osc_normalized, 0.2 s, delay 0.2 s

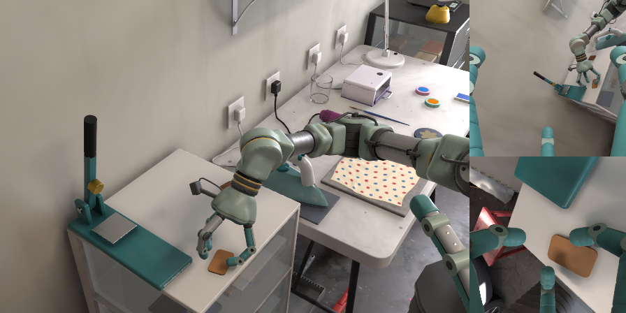R 508 -340 34, 47 39 -79, -61 -51 -61, 54, tips 0 -35 136, 30 17 136, -31 18 136. L 366 71 432, 12 -99 -7, -91 -8 -42, 142, tips 0 82 147, 71 -41 147, -71 -41 147. Camera 583 337 792, -14 -79 -59, -99 16 1

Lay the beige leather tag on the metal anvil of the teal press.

[-0.008, 0.002, -0.033, 0.001, -0.013, 0.060, 0.24, 0.000, 0.000, 0.000, 0.000, 0.000, 0.000, 0.000, 0.000, 0.000, 0.000, 0.000, 0.000, 0.000, 0.000, 0.000, -1.00, 0.000, 0.000, 0.000, 0.000, 0.000, 0.000, 0.000, 0.000, 0.000]
